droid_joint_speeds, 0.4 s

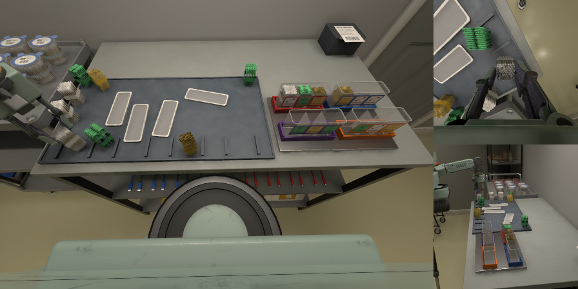R joints -113 108 74 104 68 101 128, 469 387 94, 0 0 -100, -83 55 0, 38. Torso joints 571. Base. Head -1 60. Camera 223 -1 434, 50 -1 -87, -2 -100 0

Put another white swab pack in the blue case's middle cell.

[0.13, 0.12, -0.34, -0.24, -0.16, 0.37, -0.08, 0.70, -0.002, 0.000, 0.000, 0.000, 0.00, 0.00]
